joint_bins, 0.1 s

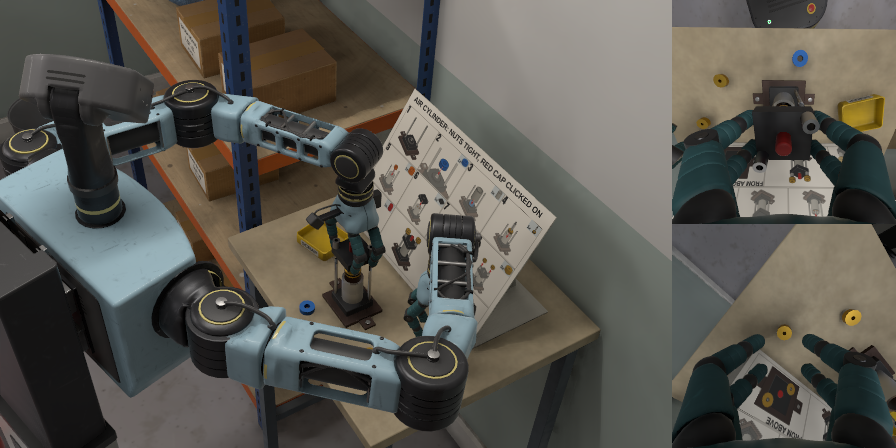R joints 89 67 -95 106 88 -84 -81, 459 -308 93, 0 0 -100, -51 86 0, 38, tips 19 -27 131, 19 27 131, -19 27 131, -19 -27 131. L joints 89 -7 -87 67 88 -93 -30, 451 -113 141, 0 0 -100, 25 97 0, 52, tips 19 33 131, 19 -35 131, -19 -35 131, -19 34 131. Torso joints 664. Base. Camera -340 -859 1255, 51 51 -69, 71 -70 1

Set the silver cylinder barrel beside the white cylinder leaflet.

129 126 129 130 129 126 131 87 128 128 128 128 128 128 128 128 128 128 128 128 133 131 130 132 132 125 130 85 128 128 128 128 128 128 128 128 128 128 128 128 127 128 128 128
